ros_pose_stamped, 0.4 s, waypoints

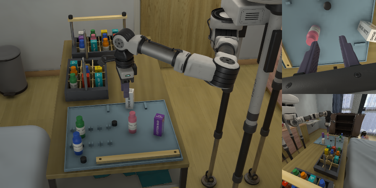R 674 171 172, 1 0 -100, 13 -99 0, 37. Base. Camera 747 1297 959, -10 -81 -58, -99 12 0
pose: {position: {x: 0.6741, y: 0.1705, z: 0.1720}, orientation: {x: 0.998, y: 0.065, z: 0.003, w: 0.000}}
gripper: {position: 0.0370}
base: {forward: 0.0000, left: 0.0000, turn_left: 0.000}

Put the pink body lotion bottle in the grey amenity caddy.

pose: {position: {x: 0.6517, y: 0.2195, z: 0.1380}, orientation: {x: 0.997, y: 0.072, z: 0.001, w: 0.000}}
base: {forward: -0.0001, left: 0.0003, turn_left: 0.000}
